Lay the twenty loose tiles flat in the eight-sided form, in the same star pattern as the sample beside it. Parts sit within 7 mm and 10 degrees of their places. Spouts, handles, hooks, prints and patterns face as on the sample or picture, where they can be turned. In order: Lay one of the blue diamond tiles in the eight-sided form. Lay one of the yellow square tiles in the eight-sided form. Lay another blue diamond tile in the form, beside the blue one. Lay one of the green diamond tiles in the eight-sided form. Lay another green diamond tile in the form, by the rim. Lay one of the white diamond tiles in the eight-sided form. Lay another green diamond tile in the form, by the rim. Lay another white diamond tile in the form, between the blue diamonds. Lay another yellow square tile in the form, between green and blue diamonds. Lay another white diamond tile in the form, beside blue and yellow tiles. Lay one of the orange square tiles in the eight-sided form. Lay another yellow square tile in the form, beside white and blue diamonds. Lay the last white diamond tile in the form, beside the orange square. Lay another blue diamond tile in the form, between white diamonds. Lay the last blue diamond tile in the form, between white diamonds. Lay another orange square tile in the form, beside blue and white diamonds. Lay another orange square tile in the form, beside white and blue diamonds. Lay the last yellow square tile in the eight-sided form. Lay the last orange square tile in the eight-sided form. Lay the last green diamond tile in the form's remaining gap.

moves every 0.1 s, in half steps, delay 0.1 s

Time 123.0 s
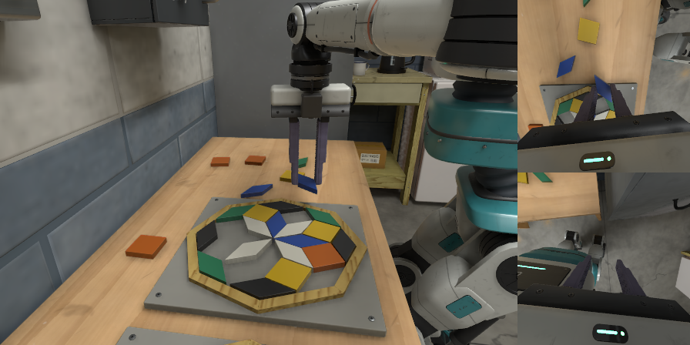C523 R610511491500600500538500593060e649455554 L523565387500600501600500496032e553499320

L459500397497530501500
L459500397497530501500
L458502398499530502500
L458504401500532500500
L466510412498532499500
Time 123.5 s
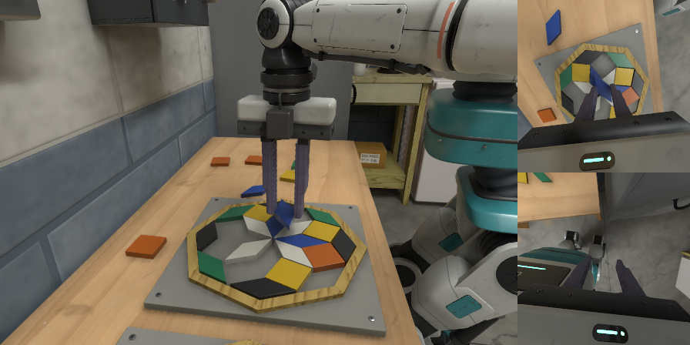C523 R610511491500600500538500593060e649455554 L512565359500600501595500468032e568502310

L473516428497530501500
L481520454499524502500
L489520475499516502500
L496512491
L498504499
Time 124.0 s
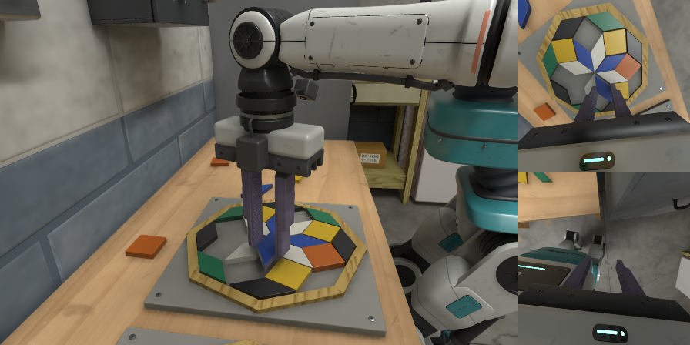C523 R610511491500600500538500593060e649455554 L507569345500600500586500449032e572503309

hold
hold
L499504502
L501508503
L502510501
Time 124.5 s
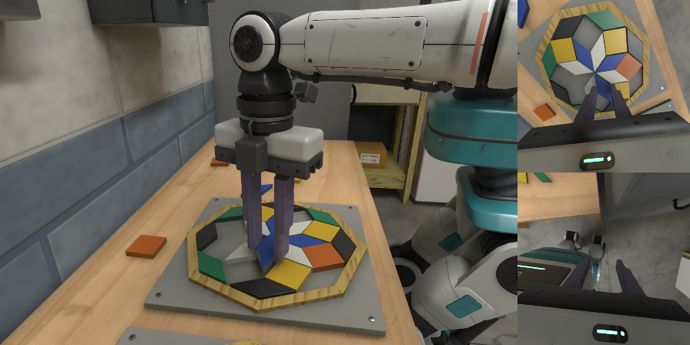C523 R610511491500600500538500593060e649455554 L506570345500600500586500449032e572503309

L500510500
L500508500
L501504503500500500505
L501502503
hold
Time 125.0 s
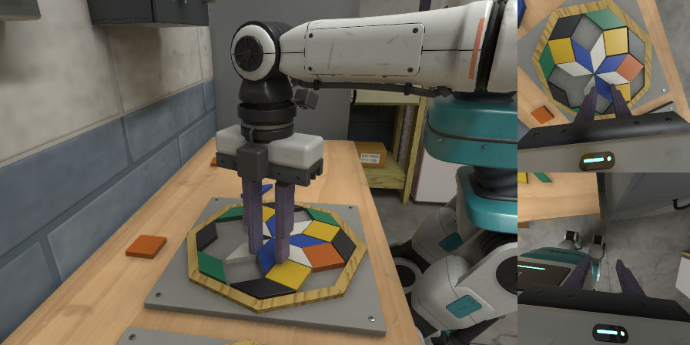C523 R610511491500600500538500593060e649455554 L507572345500600500586500449032e572503309

hold
hold
hold
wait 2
L499488502
L498476511500502500503
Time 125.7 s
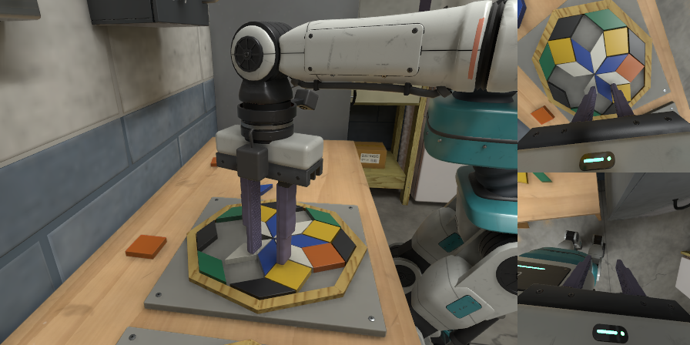C523 R610511491500600500538500593060e649455554 L507572346500600500586500449037e572503309

L498476536
L496480562500500500505
L491486585
L490494596500500500503
Re500500500 L489498601e434484540
